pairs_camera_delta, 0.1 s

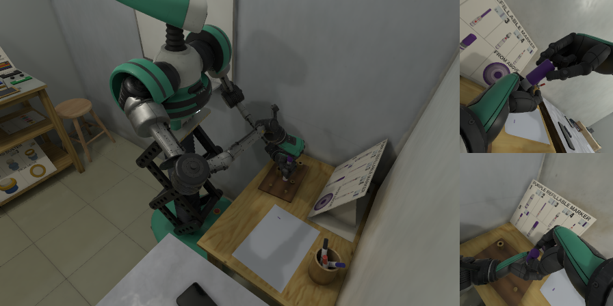R 249 2 1053, 9 50 86, 98 11 -17, 10, tips 16 28 124, 15 60 125, 6 45 63, -10 43 56, -22 42 51. L 212 84 1060, -43 53 -73, -90 -20 39, 0, tips 26 -61 112, 22 -42 63, 6 -40 63, -10 -38 59, -22 -38 56. Base. Camera 916, 1 -75 -66

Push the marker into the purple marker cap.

R: position x=+0 y=+0 z=+0 rotation rx=+0.0 ry=+0.0 rz=-0.1 grip=-10 thumb thumb_x=+2 thumb_y=+20 thumb_z=-6 index index_x=+3 index_y=-20 index_z=-8 middle middle_x=+0 middle_y=+0 middle_z=+0 ring ring_x=+0 ring_y=+0 ring_z=+0 little little_x=+0 little_y=+0 little_z=+0 | L: position x=+0 y=+0 z=+0 rotation rx=+0.4 ry=+0.1 rz=-0.1 thumb thumb_x=-5 thumb_y=-7 thumb_z=-4 index index_x=+1 index_y=+1 index_z=-2 middle middle_x=+0 middle_y=-1 middle_z=-1 ring ring_x=+0 ring_y=-1 ring_z=-1 little little_x=+0 little_y=-3 little_z=-2 | base forward=+0 left=+0 turn_left=+0.0
